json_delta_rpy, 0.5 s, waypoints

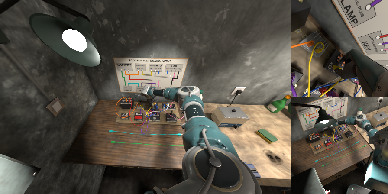R 564 -498 68, -35 -7 -94, 70 -69 -20, 0, tips 15 37 124, 17 58 125, 7 44 65, -10 41 58, -22 40 52. Base. Camera 119 -59 718, 58 -47 -66, -63 -77 0

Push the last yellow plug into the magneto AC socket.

{"arm": {"position": {"x": 2.0, "y": 6.3, "z": 2.1}, "rotation": {"roll": -10.2, "pitch": 0.6, "yaw": 8.7}, "thumb": {"thumb_x": 3.4, "thumb_y": 28.3, "thumb_z": -12.7}, "index": {"index_x": 4.4, "index_y": -26.7, "index_z": -12.8}, "middle": {"middle_x": 0.0, "middle_y": 1.0, "middle_z": -1.8}, "ring": {"ring_x": 0.0, "ring_y": 1.1, "ring_z": -1.4}, "little": {"little_x": -0.1, "little_y": 1.2, "little_z": -1.6}}, "base": {"forward": 0.1, "left": 0.0, "turn_left": 0.0}}
